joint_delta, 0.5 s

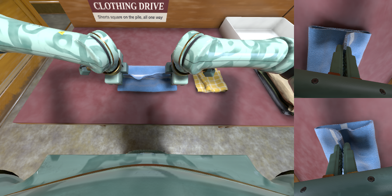R joints 98 35 -85 130 99 -121 45, 488 -111 72, 47 -2 -88, -88 2 -47, 5. L joints 115 35 -104 130 93 -97 36, 492 112 68, 46 -1 -89, 89 -3 46, 3. Torso joints 193. Base. Head 0 62. Camera 198 0 405, 47 0 -88, 0 -100 0

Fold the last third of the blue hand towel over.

R456504441577370466590499 L463493449573368452624501 B500500500
